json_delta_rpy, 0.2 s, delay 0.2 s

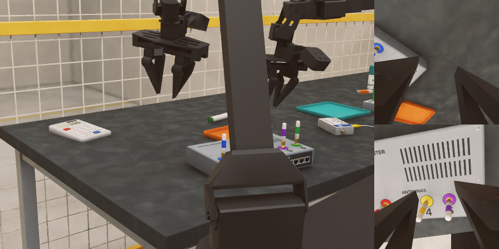R 421 -47 139, 13 8 -99, -12 -99 -10, 36. L 488 203 189, 15 -10 -98, 96 24 12, 36. Camera -217 846 376, 69 -68 -26, -70 -71 2

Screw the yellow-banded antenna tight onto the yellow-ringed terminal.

{"right": {"position": {"x": -12.9, "y": 15.2, "z": -5.9}, "rotation": {"roll": -2.1, "pitch": 1.6, "yaw": 17.3}}}
